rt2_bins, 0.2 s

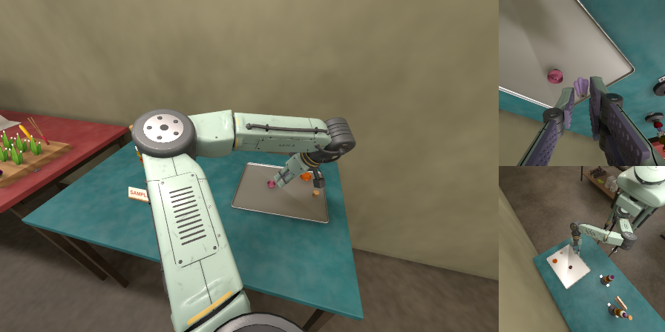R 720 -41 160, 30 39 -87, -68 72 9, 17. Base. Head 8 39. Camera 241 11 598, 77 10 -63, 13 -99 0

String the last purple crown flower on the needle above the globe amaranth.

0 123 160 145 126 125 119 222 128 128 128 128 128
